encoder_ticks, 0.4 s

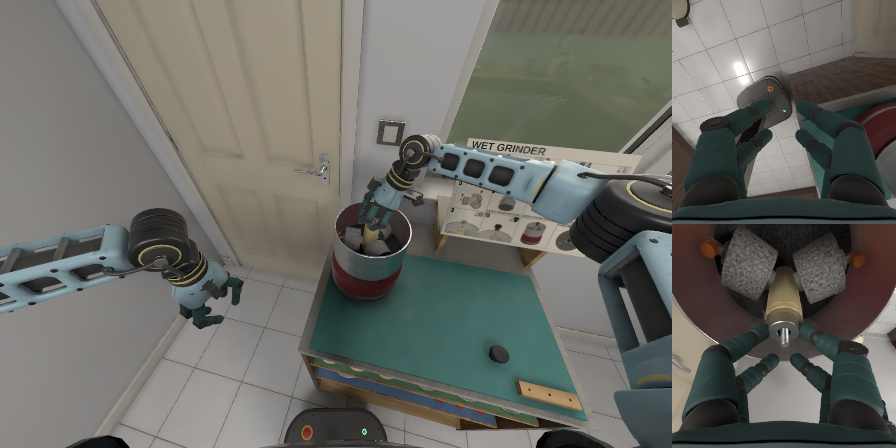R joints 95 34 -101 78 -68 66 44, 561 -92 1108, 3 40 -92, -100 9 1, 27, tips 18 -21 131, 19 22 131, -19 15 130, -19 -13 129. L joints 96 76 -103 138 -95 84 32, 335 242 1080, 0 0 -100, 86 -51 1, 26, tips 18 21 131, 19 -21 131, -19 -21 131, -19 21 131. Torso joints 844. Base. Camera 134 0 1544, 68 -1 -73, -1 -100 0
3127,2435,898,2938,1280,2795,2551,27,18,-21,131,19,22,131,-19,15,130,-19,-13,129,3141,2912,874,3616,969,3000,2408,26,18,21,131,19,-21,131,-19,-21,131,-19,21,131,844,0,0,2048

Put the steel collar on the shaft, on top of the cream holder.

3126,2436,898,2938,1278,2793,2550,34,18,-26,131,19,26,131,-19,20,130,-19,-18,129,3140,2912,874,3616,969,3000,2408,26,18,21,131,19,-21,131,-19,-22,131,-19,22,131,844,0,0,2048
